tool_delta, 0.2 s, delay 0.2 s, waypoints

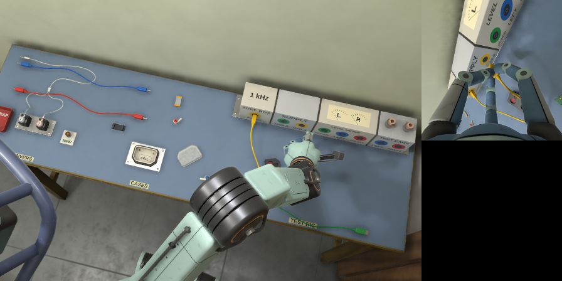R 268 1226 427, 22 70 68, -25 71 -66, 4, tips 0 -2 144, 14 5 145, -13 5 145. Base. Camera 1323, 1 94 33, 100 -1 0

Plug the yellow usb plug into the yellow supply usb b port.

R489509530507492489496t500506497i480495489m519495489 B500500500
